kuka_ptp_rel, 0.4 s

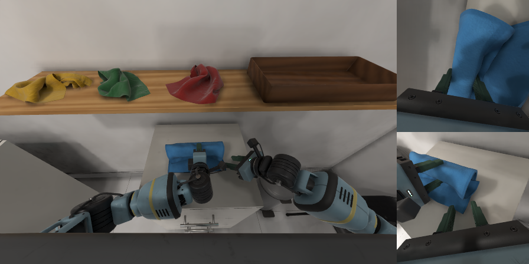R joints 44 46 -43 126 -142 57 13, 460 -136 821, 51 50 -70, 69 -72 -1, 37. L joints 60 12 -76 101 -29 -84 -10, 521 -3 812, 92 2 -40, -40 -2 -92, 45. Torso joints 419. Base. Head 0 49. Camera 186 0 1323, 66 0 -75, 0 -100 0

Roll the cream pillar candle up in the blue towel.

R: PTP_REL {A1 0.01, A2 -0.01, A3 -0.01, A4 -0.06, A5 0.03, A6 -0.02, A7 -0.03}
L: PTP_REL {A1 -0.92, A2 0.14, A3 -0.60, A4 -0.41, A5 -1.55, A6 0.55, A7 0.96}
L: GRIP(40.3)
